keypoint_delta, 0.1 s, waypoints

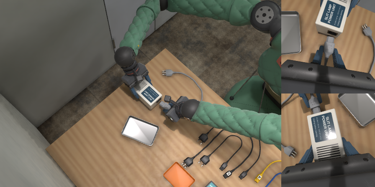R -38 1457 635, 35 86 -36, -72 0 -69, 75. L 75 1455 543, -41 84 36, 65 -1 76, 29. Camera 1506, -3 92 39, 100 3 0

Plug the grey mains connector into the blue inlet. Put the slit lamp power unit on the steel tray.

R501483499494500495512499506 L501483494487501480525502523
